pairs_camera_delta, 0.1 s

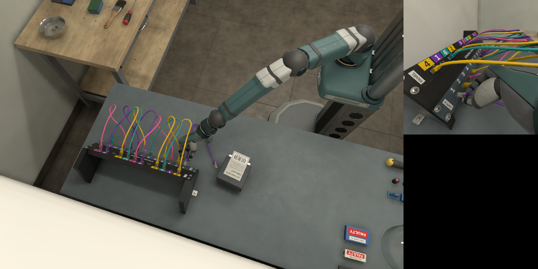R -68 103 1230, -10 89 45, -95 -21 21, 2, tips 15 35 124, 16 58 126, 6 45 63. Base. Camera 2090, -5 -38 -93

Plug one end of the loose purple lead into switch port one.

position x=+0 y=+0 z=+1 grip=-2 thumb thumb_x=+1 thumb_y=+8 thumb_z=-2 index index_x=+1 index_y=-8 index_z=-3 middle middle_x=+0 middle_y=+0 middle_z=+0 | base forward=+0 left=+0 turn_left=+0.0
